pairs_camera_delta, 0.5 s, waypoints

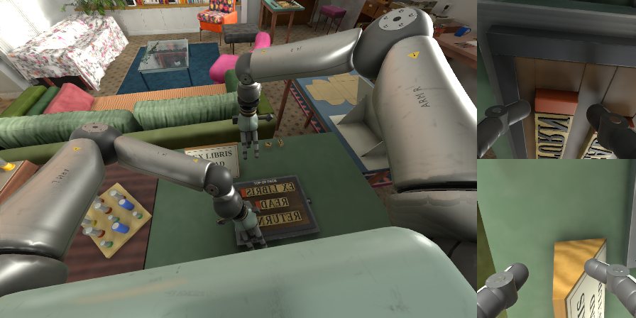R 34 -85 693, 0 58 82, 15 81 -57, 47, tips 0 -33 145, 23 103 129, 0 32 147, -23 103 129. L 57 236 601, 36 51 78, -15 -79 59, 47, tips 0 35 145, 23 -90 138, 0 -30 147, -23 -90 138. Base. Head -9 54. Camera 683, 0 -58 -81

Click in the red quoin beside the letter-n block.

R: position x=+0 y=+0 z=+0 grip=+1 thumb thumb_x=+0 thumb_y=+1 thumb_z=+0 index index_x=+0 index_y=+0 index_z=+0 middle middle_x=+0 middle_y=+0 middle_z=+0 ring ring_x=+0 ring_y=+0 ring_z=+0 | L: position x=+2 y=-8 z=-14 rotation rx=-1.4 ry=-9.7 rz=+7.5 grip=-11 thumb thumb_x=+0 thumb_y=-6 thumb_z=+0 index index_x=+0 index_y=-12 index_z=-9 middle middle_x=+0 middle_y=+5 middle_z=+0 ring ring_x=+0 ring_y=-12 ring_z=-9 | base forward=+0 left=+0 turn_left=+0.0 | head pan=+0.2 tilt=+0.0
